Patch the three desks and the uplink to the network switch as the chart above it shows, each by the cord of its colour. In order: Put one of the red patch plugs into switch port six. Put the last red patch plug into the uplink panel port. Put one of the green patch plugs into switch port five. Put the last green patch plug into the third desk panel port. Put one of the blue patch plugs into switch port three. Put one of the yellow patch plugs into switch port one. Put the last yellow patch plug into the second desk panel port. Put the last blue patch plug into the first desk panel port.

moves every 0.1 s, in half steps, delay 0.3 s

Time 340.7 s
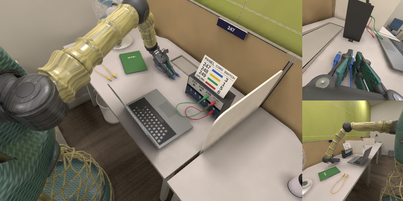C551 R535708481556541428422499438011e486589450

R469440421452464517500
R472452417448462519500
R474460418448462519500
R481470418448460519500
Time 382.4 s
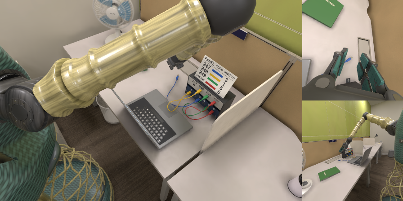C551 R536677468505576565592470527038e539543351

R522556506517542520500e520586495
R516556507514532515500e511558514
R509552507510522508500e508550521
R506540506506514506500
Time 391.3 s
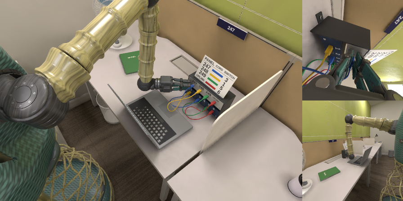C551 R552688437600501496501400501011e497567439

R500500500500474500500
R499500498500478500500
R500498500500484500500
R501498502500494500500
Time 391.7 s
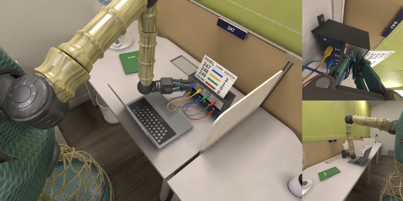C551 R552688436600501508501400501011e496568439

R503498505500502500500
R507498508
R512498509
R516498511
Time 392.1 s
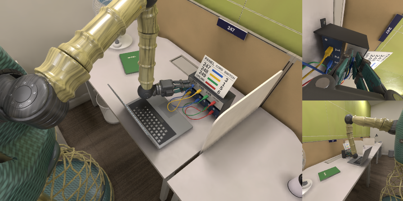C551 R552688436598501518501400501011e495568440

R519500512
R521500511500496500500
R518500510
hold
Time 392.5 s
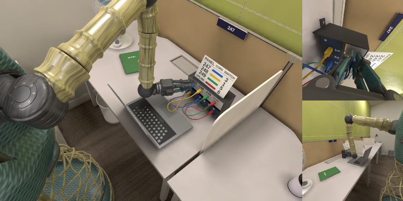C551 R553688436599501517501400501011e495568440

hold
R513500506
R509498504
R503498501502498499500
R499498498
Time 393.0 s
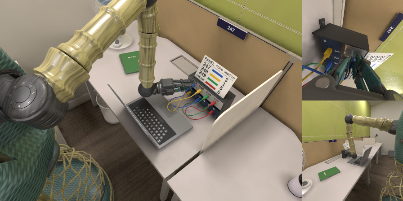C551 R553688437599501516501400501011e496568440

R496498498499500498500
hold
R496498498
hold
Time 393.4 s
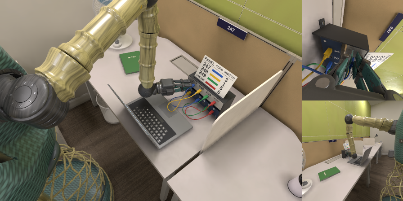C551 R553688437599501517501400501011e496568440

hold
R499498498500500500500
hold
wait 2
R500498500500500500500
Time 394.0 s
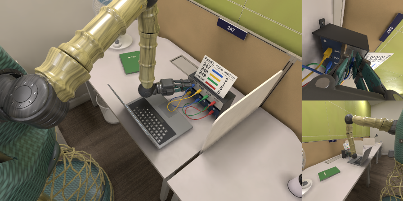C551 R553688437599501517501400501011e495568440

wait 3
R500500500500500500510
R500500500500500500509
hold
hold
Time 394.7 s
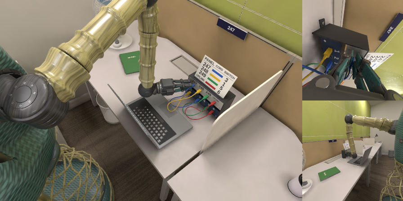C551 R553688437599502517501400501011e496567439

R497498499
hold
hold
hold
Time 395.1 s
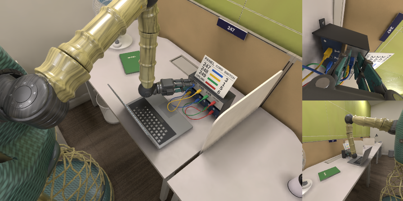C551 R553688437599502517501400501020e496567439

R500500500
hold
R489498497
R471494494501500497500
R454484493
R446474495500502500512
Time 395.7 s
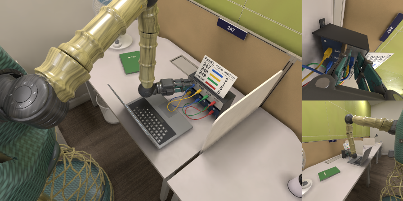C551 R553688437599502517501400501020e496567439

R447454497
R450436502500500500523
R452420510
R456412517499500498540e459414485
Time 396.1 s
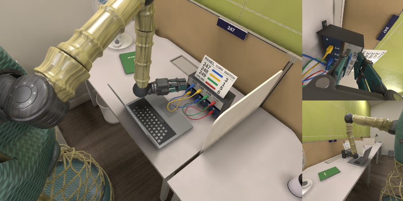C551 R543684435599501516501400501026e492562440

R457414526499500498540e454414485
R457420533502500499540e457420482
R462436534502502499533
R470452532
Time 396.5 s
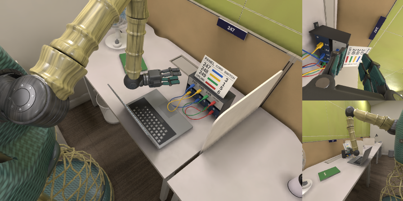C551 R534670437599501517501400501055e486549438

R479470524
hold
hold
hold
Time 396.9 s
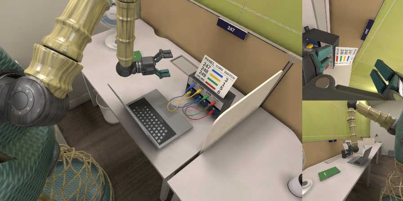C551 R526655445599501516501400501112e477533434

hold
hold
hold
hold
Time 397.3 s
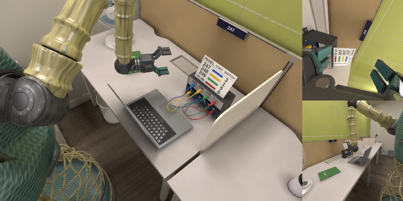C551 R525654445599501516501400501112e477533434

hold
hold
hold
hold
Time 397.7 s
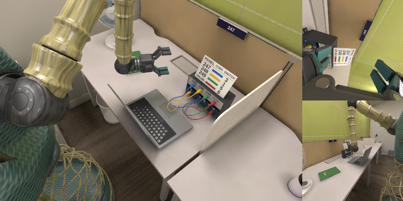C551 R525654445599501516501400501112e477533434

hold
hold
hold
hold
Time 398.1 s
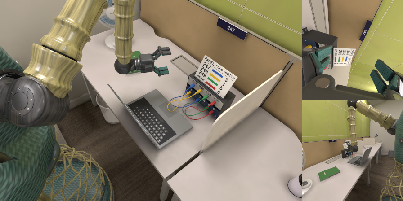C551 R525654445599501516501400501112e477533434

done
